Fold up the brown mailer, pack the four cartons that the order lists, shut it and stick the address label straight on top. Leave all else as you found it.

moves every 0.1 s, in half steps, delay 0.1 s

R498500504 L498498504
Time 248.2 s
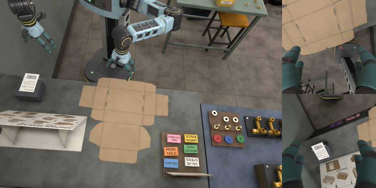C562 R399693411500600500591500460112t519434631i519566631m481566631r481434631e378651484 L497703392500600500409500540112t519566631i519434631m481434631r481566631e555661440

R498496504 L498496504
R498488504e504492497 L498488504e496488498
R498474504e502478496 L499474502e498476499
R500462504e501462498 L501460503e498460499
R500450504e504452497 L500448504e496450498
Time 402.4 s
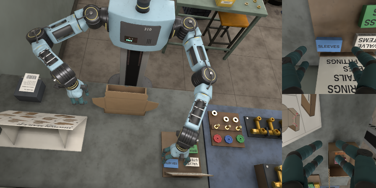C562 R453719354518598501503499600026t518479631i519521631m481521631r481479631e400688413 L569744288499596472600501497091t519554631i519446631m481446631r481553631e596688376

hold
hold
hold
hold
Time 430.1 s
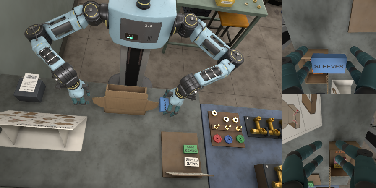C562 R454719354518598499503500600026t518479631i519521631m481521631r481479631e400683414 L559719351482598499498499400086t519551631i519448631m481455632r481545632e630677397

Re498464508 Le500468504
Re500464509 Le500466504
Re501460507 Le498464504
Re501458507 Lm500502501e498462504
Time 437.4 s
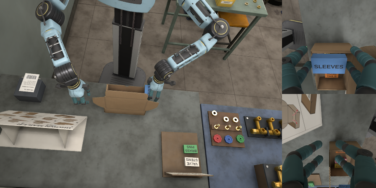C562 R454719354518598498503501600026t518479631i519521631m481521631r481479631e416661427 L534730374494600501497500400086t519551631i519448631m481456631r481545632e600656417

L383520495499500497500
L384522493
L385522494m500502501
L391520497
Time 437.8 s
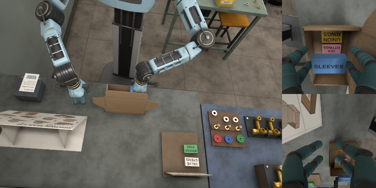C562 R454719354518598498503501600026t518479631i519521631m481521631r481479631e416661427 L516734373496600501497501400086t519551631i519448631m481455632r481544632e585663408

L423512499
L460506501
hold
hold
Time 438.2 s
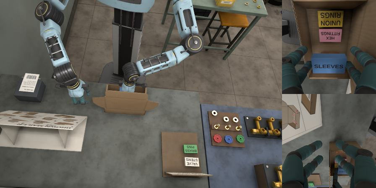C562 R454719354518598498503501600026t518479631i519521631m481521631r481479631e416661427 L506736372496600501497500400086t519551631i519448631m481455632r481544632e577665405

L501498503
hold
hold
hold
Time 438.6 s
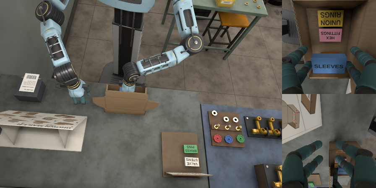C562 R454719354518598499503501600026t518479631i519521631m481521631r481479631e416661427 L507736372495600500497500400086t519551631i519448631m481455632r481544632e577665405

L498498504
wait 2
L497534501
L494570499
L496594500
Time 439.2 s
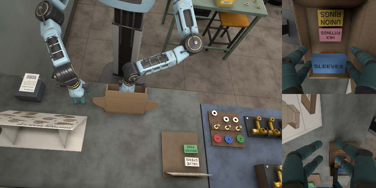C562 R454719354518598498503501600026t518479631i519521631m481521631r481479631e416661427 L506739372495600501497500400086t519551631i519448631m481455632r481544632e575667406

L497592501
L501574503
L501552503r500499500
L501538503
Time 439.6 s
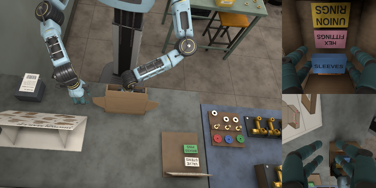C562 R454719354518598498503501600026t518479631i519521631m481521631r481479631e416661427 L506754372495600501497501400086t519551631i519448631m481456632r481545632e571672407

L501532503
L501522503
hold
hold
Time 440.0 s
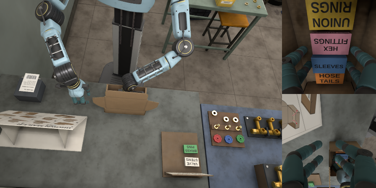C562 R454719354518598498503501600026t518479631i519521631m481521631r481479631e416661427 L506759372495600501497500400086t519551631i519448631m481456632r481545632e569674408

Lr500498500
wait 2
Lt500503500i500497500m500498500r500502500
Lr500503500
Lm500497500r500503500
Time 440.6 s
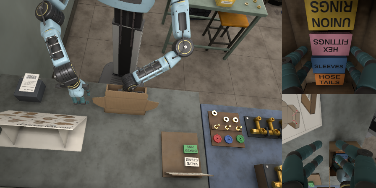C562 R454719354518598498503501600026t518479631i519521631m481521631r481479631e416661427 L506759372495600500497500400089t519553631i519447631m481455632r481545632e569674408

Lm500492500r500507500
Lt500501500i500499500m500492500r500508500
Li500499500m500493499r500507499
Lt500501500
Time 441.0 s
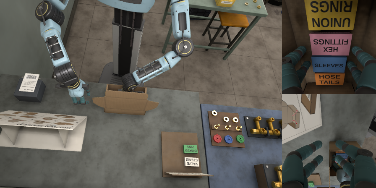C562 R454719354518598498503501600026t518479631i519521631m481521631r481479631e416661427 L506759372495600500497500400093t519554631i519446631m481447632r481553632e569674408

hold
hold
L499464502
L499436502i500499500
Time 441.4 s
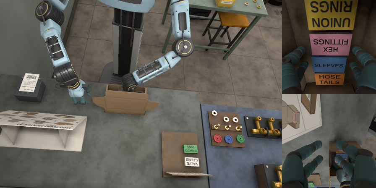C562 R454719354518598499503501600026t518479631i519521631m481521631r481479631e416661427 L506756372495600500497500400094t519555631i519445631m481445631r481555631e570674408

L499438502m500499500
hold
hold
hold
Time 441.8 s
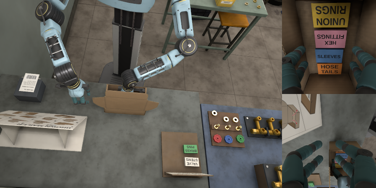C562 R454719354518598498503501600026t518479631i519521631m481521631r481479631e416661427 L506750372495600500497500400094t519555631i519444631m481444631r481555631e572671407

hold
L500456504t500495500i500505500m500505500r500495500e509478491
L504414506t500489500i500511500m500511500r500489500
L518388509t500489500i500511500m500511500r500489500
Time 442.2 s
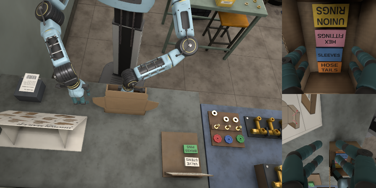C562 R454719354518598499503501600026t518479631i519521631m481521631r481479631e416661427 L506742372495600500497500400080t519547632i519451632m481451632r481549631e574668406

L540390508t500489500i500511500m500511500r500489500
L571414509501500503500t500489500i500511500m500511500r500489500
L598440509t500489500i500511500m500511500r500489500
L616462508501500503500t500488500i500511500m500511500r500489500
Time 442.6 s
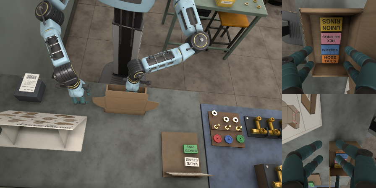C562 R454719354518598499503501600026t518479631i519521631m481521631r481479631e416661427 L516729373494600500497499400057t519536632i519462632m481462632r481538631e586661408

L625472508501500503500t500488500i500511500m500512500r500488500
L627478507501500503500t500489500i500512500m500512500r500488500
L627478507501500503500t500494499i500511499m500511499r500494499
L624478504502500505500t500497499i500506499m500506499r500494499
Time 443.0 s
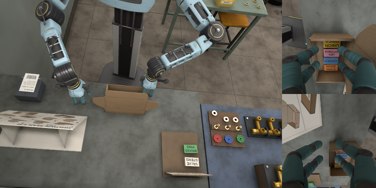C562 R455719354518598499503501600026t518479631i519521631m481521631r481479631e416661427 L537725374492600500497499400031t519522631i519475632m481475632r481525631e603654418

L623478497502502505500t500497499i500504499m500504499r500496499
L618478476501500507500t500494499i500507498m500507498r500491498
L608476454501500512500t500499500i500502500m500502500r500498500
L585476428500500513500t500497500i500507499m500507499r500494499
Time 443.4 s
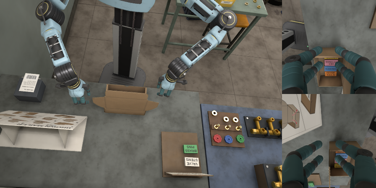C562 R455719355518598498503501600026t518479631i519521631m481521631r481479631e417661427 L559720369485599501497500400022t519518630i519481630m481481630r481519630e612647428

L558478410500500513500t500503501i500498501m500498501r500502501
L506486403499500506500
L462494411500500500500e440526427
L451498441500500496500
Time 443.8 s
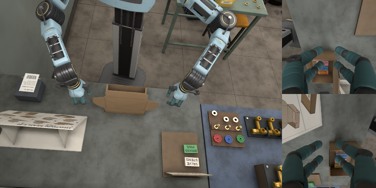C562 R455719354518598498503501600026t518479631i519521631m481521631r481479631e416661427 L561719353481598502496501400025t519521631i519479631m481480631r481520631e607649422

hold
hold
hold
hold
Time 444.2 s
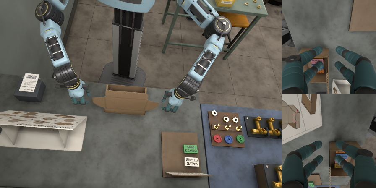C562 R454719354518598498503501600026t518479631i519521631m481521631r481479631e416661427 L558718351483598501497501400026t519521631i519479631m481479631r481521631e603650418

hold
R520500501 L474500503
R542498500 L452498504
R561496502 L435498507
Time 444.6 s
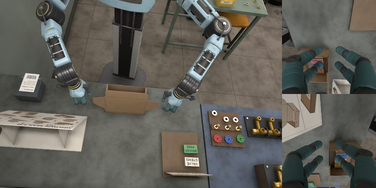C562 R458719354518598499503501600026t518479631i519521631m481521631r481479631e418661426 L555719351483598501497501400026t519521631i519479631m481479631r481521631e602651417

R565496502 L432496508
R564496501 L430496507498500499500
R556496502502498501500 L432496508497498501500
R537498502 L451498505
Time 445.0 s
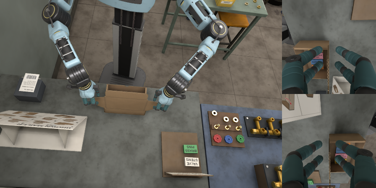C562 R470718354517598499503500600026t518479631i519521631m481521631r481479631e426660424 L542718352483599500497500400026t519521631i519479631m481479631r481521631e598653413

hold
R505498503 L489498504500500500500
R500498504
hold
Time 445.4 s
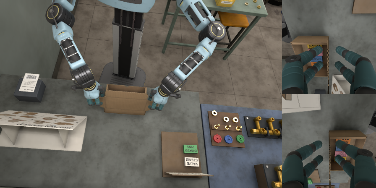C562 R471718354517599500503500600026t518479631i519521631m481521631r481479631e428660423 L540718352483598500497500400026t519521631i519479631m481479631r481521631e597653412

L499498502
Rt500504500i500495500m500494500r500505500 Lt500495500i500505500m500505500r500495500
hold
Rt500504500i500495500m500494500r500505500 Lt500495500i500505500m500505500
Rt500504500i500495500m500494500r500506500 Lt500495500i500505500m500505500r500495500
